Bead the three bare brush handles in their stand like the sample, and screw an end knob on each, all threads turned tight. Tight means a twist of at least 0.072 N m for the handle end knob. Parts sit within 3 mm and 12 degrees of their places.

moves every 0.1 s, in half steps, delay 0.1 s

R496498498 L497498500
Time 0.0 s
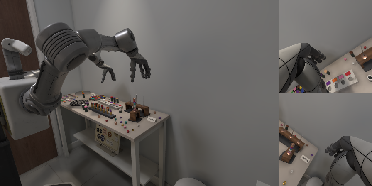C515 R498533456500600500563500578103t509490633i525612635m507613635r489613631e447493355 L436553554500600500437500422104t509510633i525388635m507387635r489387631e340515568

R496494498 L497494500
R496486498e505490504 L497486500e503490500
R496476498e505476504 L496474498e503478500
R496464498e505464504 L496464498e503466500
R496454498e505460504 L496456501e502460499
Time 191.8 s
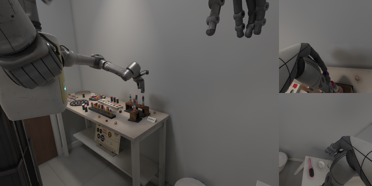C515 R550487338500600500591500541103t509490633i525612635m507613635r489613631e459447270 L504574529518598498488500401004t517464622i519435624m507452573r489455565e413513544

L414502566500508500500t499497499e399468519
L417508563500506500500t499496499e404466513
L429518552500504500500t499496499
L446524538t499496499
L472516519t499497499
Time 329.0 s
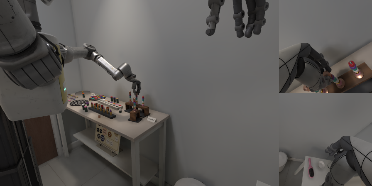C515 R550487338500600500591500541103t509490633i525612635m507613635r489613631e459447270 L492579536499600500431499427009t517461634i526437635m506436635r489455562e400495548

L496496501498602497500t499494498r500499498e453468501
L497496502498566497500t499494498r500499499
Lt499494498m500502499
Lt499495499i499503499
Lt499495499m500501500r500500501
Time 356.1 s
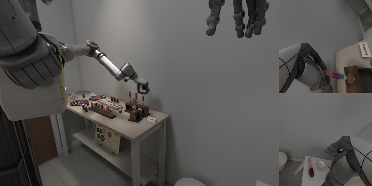C515 R550487338500600500591500541103t509490633i525612635m507613635r489613631e459447270 L506577526506594534402500518005t517463622i518434623m507452570r489455562e405490547

L497512502
L498510501
L499510498
L499508498
hold
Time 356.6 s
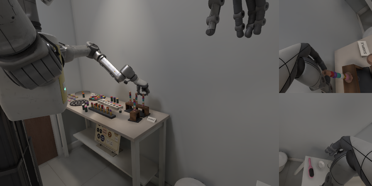C515 R550487338500600500591500541103t509490633i525612635m507613635r489613631e459447270 L506580526506594534402500518004t517463622i519434623m507452570r489455562e406492547

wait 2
Lt500497499i500502499r500499500
Lt500499500i500501500r500499500
Lt500501500i500499500r500501500
Lr500501500
Lt500501500i500499500
L497498500t500502500i500498500
Lt499505500i499495500
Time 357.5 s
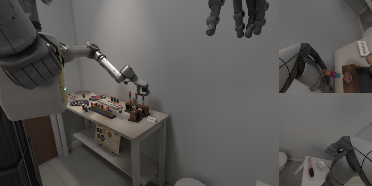C515 R550487338500600500591500541103t509490633i525612635m507613635r489613631e459447270 L506581527506594533402500518006t517465622i518433623m507452570r489455562e406493547

Lt499506500i499495500m500501505r500501504
Lt499505500m500500506r500501506
Lm500501507r500501506
L497494500m500500505r500500505
L497476500497498500500m500500504
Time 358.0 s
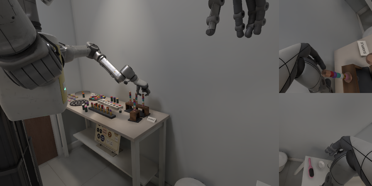C515 R550487338500600500591500541103t509490633i525612635m507613635r489613631e459447270 L506581527506594533402500518015t516471622i518427623m507453576r489457568e406493547

L497458500496494501500
L499458498488486501500r500500501
L499470498480480503500m500500501
L498478501476476501500
L498478501476476501500e500482497
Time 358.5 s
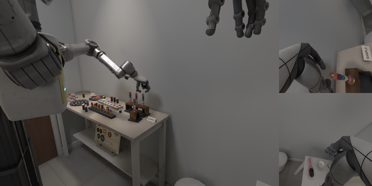C515 R550487338500600500591500541103t509490633i525612635m507613635r489613631e459447270 L506573526502597525400500509015t516472622i518427623m507453580r489457571e404488547

L498480501474476499500e500484497
L498478501476476498500
L496482501479478499500
L494486499484484499500
L496492498492490499500
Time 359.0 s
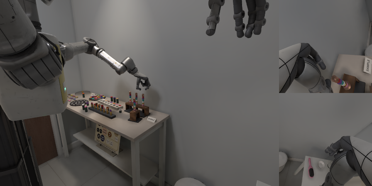C515 R550487338500600500591500541103t509490633i525612635m507613635r489613631e459447270 L506568526500600504401500487015t516472622i518427623m507453580r489457571e402484547

hold
hold
L498500501i500499500
Lt499503504i500495505m500500505
Lt497513510i501483511m499495524
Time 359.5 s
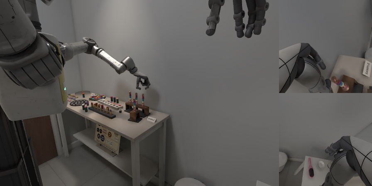C515 R550487338500600500591500541103t509490633i525612635m507613635r489613631e459447270 L506568525500600500401500483016t516472622i517426624m507453580r489457571e401484547

Lt494527512i504471512m498470547
Lt494531507i505472506m499443547
Lt496525501i506480500m499447528
Li505490498m503463507
Lt499506498m502483500
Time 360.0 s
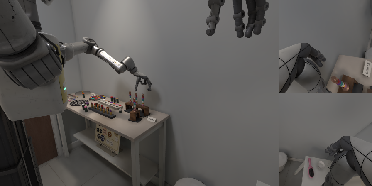C515 R550487338500600500591500541103t509490633i525612635m507613635r489613631e459447270 L506568525500600500401500483096t509507634i523390635m505399635r489457571e401484547

Lt500502499
Lt500498500i500504501m500504500
L497498500500490500500t501494501i500508501m500510500
L497498500500480500500t501491501i500511501m500512500
L499500498500476500500t502489500i500511500m500511500
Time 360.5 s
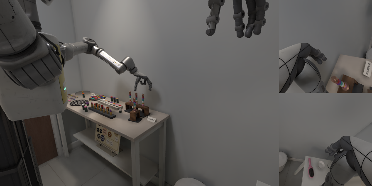C515 R550487338500600500591500541103t509490633i525612635m507613635r489613631e459447270 L506568525500600500402500478095t509506634i525394636m507395635r489457571e401484547

L499500498500476500500t502489500i500510500m500511500
L499500498500472500500t502490500i500510500m500511500
L497500500500468500500t502490500i500511500m500511500
L497500500502464499500t502489500i500511500m500511500
L499500498502464499500t502489500i500511500m500511500
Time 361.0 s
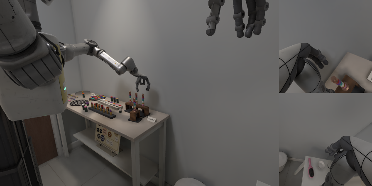C515 R550487338500600500591500541103t509490633i525612635m507613635r489613631e459447270 L506568525500600500412500453061t512489634i525411636m507413635r489457571e404487547

L499500498500464500500t502490500i500511500m500511500e534502492
L499500498500464500500t502491500i500511500m500511500
L499500498500462500500t501491500i500506500m500505500
L497502500501462502500t501491501i500506500m500504500
L499500498501464502500t500499500
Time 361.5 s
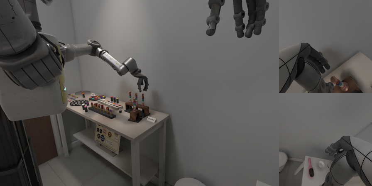C515 R550487338500600500591500541103t509490633i525612635m507613635r489613631e459448270 L506569525501600499433500426031t515474634i525426636m507427635r489457571e411489545

L499500498501464502500t500496499i500506499m500505499r500500497
L497500500500464500500t500499500i500501500m500501500r500500501
L498500501500462500500t500497500i500501500r500500501
L498500501500462500500t500494499i500502499m500501499r500500499e539502485
L499502498501464502500t500499500i500499500m500499500r500499500
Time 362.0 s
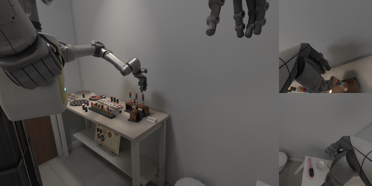C515 R550487338500600500591500541103t509490633i525612635m507613635r489613631e459447270 L506569525500600499462500408023t515470634i525430636m507430635r489457571e419491543

L499500498501464502500r500500501
L499500498500464500500r500500501
L498500501500462500500
L498502501500462500500
L497502500501464502500
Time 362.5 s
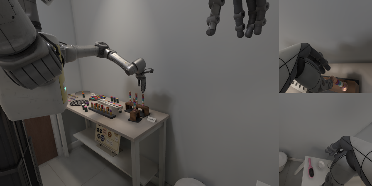C515 R550487338500600500591500541103t509490633i525612635m507613635r489613631e459447270 L506569525501600500495500400023t515469634i525430635m507429635r489456571e428492539

L497500500501464502500e534502482
L498498501500462500500
L498500501500462500500
L497500500500464500500
L498500501500464500500
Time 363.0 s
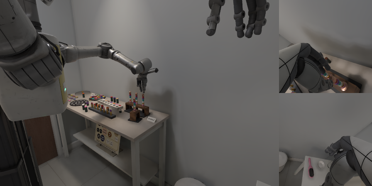C515 R550487338500600500591500541103t509490633i525612635m507613635r489613631e459448270 L506570525500600500530500404023t515469634i525430635m507429635r489456571e435494535

L498500501500466500500
L498502501501468502500e528494481
L497502500500472500500e530480480
L498498501500476500500e525474481
L497498500500478500500e521474481
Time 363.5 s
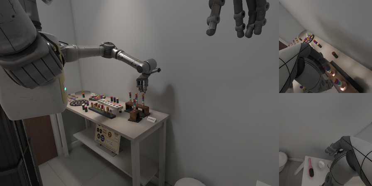C515 R550487338500600500591500541103t509490633i525612635m507613635r489613631e459447270 L506571525500600500556500417023t515469634i525430635m507429635r489456571e441493532

L497500500500480500500e521478481
L498512501500486500500e519484483
L497528502e517500487
L497532502e512518493
L496530501e508522497
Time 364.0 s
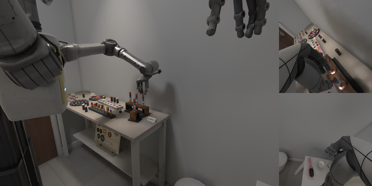C515 R550487338500600500591500541103t509490633i525612635m507613635r489613631e459448270 L507575525500600500566500425023t515469634i525430635m507429635r489456571e446488528

L496520501
hold
hold
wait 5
L496498501t501497500i500504500m500503500
Lt501495500i500505500m500504500
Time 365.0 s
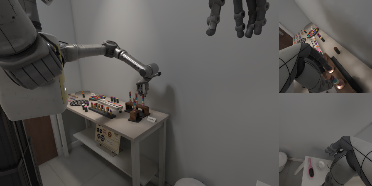C515 R550487338500600500591500541103t509490633i525612635m507613635r489613631e459447270 L506578525500600500566500425023t515469634i525430635m507429635r489456571e446491528

Li500505500m500504500
Lt500499500i500501500m500502500
Lt501492498i500505499m500504499r500500499
L498500501500506500500t500500501i500502500m500501500r500500501
L497500502500544500500t500498500m500501500r500500501
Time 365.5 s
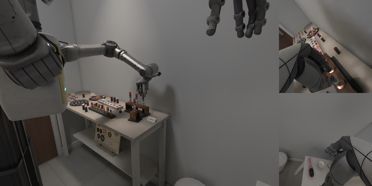C515 R550487338500600500591500541103t509490633i525612635m507613635r489613631e459447270 L506578525500600500566500425013t516464634i525435635m507434635r489456571e446491528

L494498502500586500500t501489496i499505498m500505498r500500498
L493498500499606498500t502480492i498509496m500508496e439476539
L493498500499610498500t501486495i499507497m500506497r500500497
L494496499499612498500t500489497i499507498m500506498r500500497
L496496501499612498500t500488496i499508498m499507498r500500497e418488540
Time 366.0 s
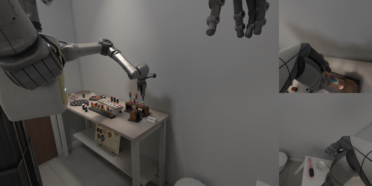C515 R550487338500600500591500541103t509490633i525612635m507613635r489613631e459448270 L506578525500600500500500400008t517461633i525437635m507435634r489456569e435487535

L496498501499610498500t501487496r500500497
L496498501499610498500t500489496i499506498m500506498r500500497e410488534
L493498500499612498500t500491497i499504498m500504498r500499497
L496496501498612497500t500494498i499503499m500502499r500499497e437486516
L497498502498612497500t500495498i499502499r500499497
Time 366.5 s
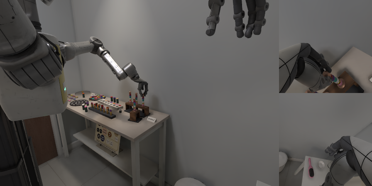C515 R550487338500600500591500541103t509490633i525612635m507613635r489613631e459448270 L505578525499600501415499447009t517462634i526438635m507436635r489456564e413484544

L497498502498604497500t500496499m500501500r500499499
L497496502498564497500t500498500i500501500r500500501
L500496503499514498500t500499500i501500500m501500500
L499498498498458501500t500500499m500499500e489526508
L496498498500414500500t500501500i500499500
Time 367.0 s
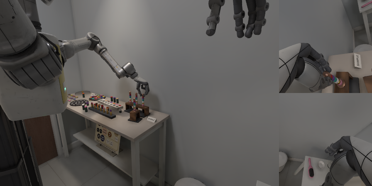C515 R550487338500600500591500541103t509490633i525612635m507613635r489613631e460447270 L505578526500600500401500511011t516463634i526437635m506436635r489455563e409477544

L497496500502394499500t500501500m500499500e520542503
L500496500502390499500t500503500i499496500m500497500
L503498498502390499500t499504499i500495499m500496499e575516480
L502500496500390500500t500503500i500496500r500501501
L500496497501390502500r500501502e595510463
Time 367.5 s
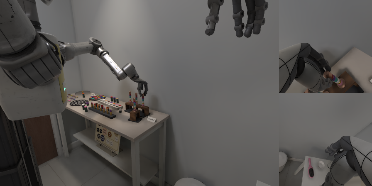C515 R550486338500600500591500541103t509490633i525612635m507613635r489613631e460447270 L505578526500600499430499429017t516466634i526433635m507432635r489455563e416486543

L499498498502390503500t500501501i500499501m500499501r500501505
L499498498502390503500i500499500r500500506e595516453
L499498498501390502500t500499500i500501500r500500506
L500496497501392502500t501495500i500505500m500504500e573518454
L499498498501398502500i500504500m500505500
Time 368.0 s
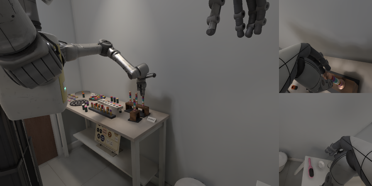C515 R550487338500600500591500541103t509490633i525612635m507613635r489613631e459447270 L506578526501600499523499403022t515468634i526431635m506430635r489456570e437490534

L500496497501436502500i500504500m500505500
L499498498500476503500t500497499i499502499m500502499
Lt501488496i499506498m500505497r500500498
L497498502500508500500t502483494i498508497m500507496r500500497
L497498502500546500500t501483494i498509497m500508497r500500497
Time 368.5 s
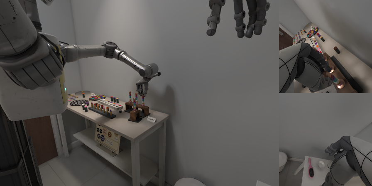C515 R550487338500600500591500541103t509490633i525612635m507613635r489613631e459448270 L506578525500600500566500424011t516462634i525436635m506435634r489456571e445492529

L497498502502586499500t501482494i498510497m500508497r500500497e464482525
L494498499502606499500t501481493i498511496m500509497r500500497
L494498499500610500500t501481492r500500497
L494498499499610498500t501484494i498510497m499508497r500500497e425486540
L496498501499610498500t500486495i499508497m499506497r500499497
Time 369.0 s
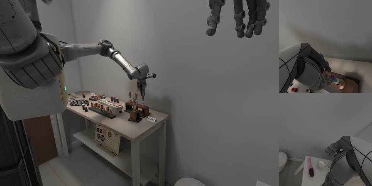C515 R550487338500600500591500541103t509490633i525612635m507613635r489613631e459447270 L506578525499600500499500400008t517460633i525437635m507436634r489456566e434489536

L496498501499610498500t500488496r500499497e412486537
L496498501499612498500t500490497i499506498m500504498r500499497
L496498501499612498500t500491497r500499498
L494498502497610500500t500491497m500503499e434480515
L494498502497610500500t499492497i499505498r500498499
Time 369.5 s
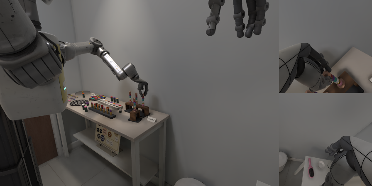C515 R550487338500600500591500541103t509490633i525612635m507613635r489613631e459447270 L506578525499600501415500447009t517461633i526437635m506436634r489455561e412485544

L497498502496604498500t499492497
L500496503498566497500t499491498
Lt500489496i499506498m500504498
L498496501499504498500t500486496i499507498m500505498
Lt500487496
